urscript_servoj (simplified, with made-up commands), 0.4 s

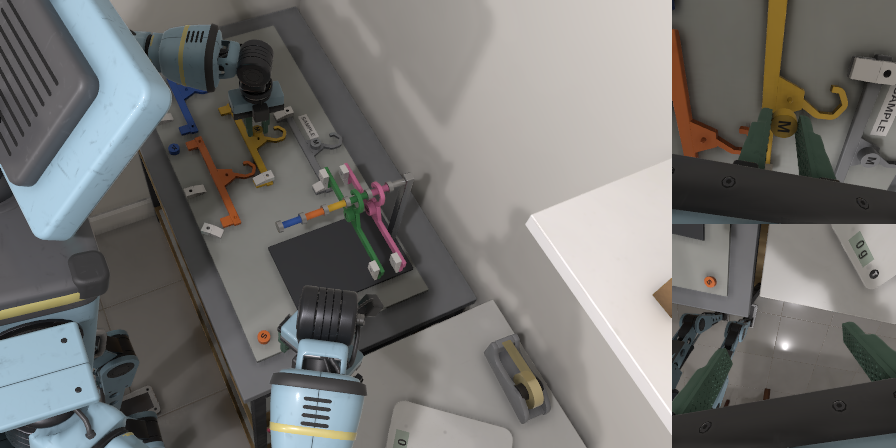R joints 91 64 -62 124 94 -106 34, 376 -301 1081, 0 1 -100, 43 -91 -1, 110. L joints 66 42 -56 79 62 -90 113, 528 331 850, 0 0 -100, 99 -11 0, 24. Torso joints 486. Base. Camera 188 -583 2072, 28 43 -86, 90 -42 8
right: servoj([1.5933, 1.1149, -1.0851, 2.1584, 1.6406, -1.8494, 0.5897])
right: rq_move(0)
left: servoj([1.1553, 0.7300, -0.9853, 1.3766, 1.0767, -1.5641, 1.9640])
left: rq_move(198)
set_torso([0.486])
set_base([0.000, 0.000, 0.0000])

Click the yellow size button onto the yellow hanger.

left: servoj([1.1631, 0.7251, -0.9814, 1.3419, 1.0692, -1.5564, 1.9520])
left: rq_move(252)
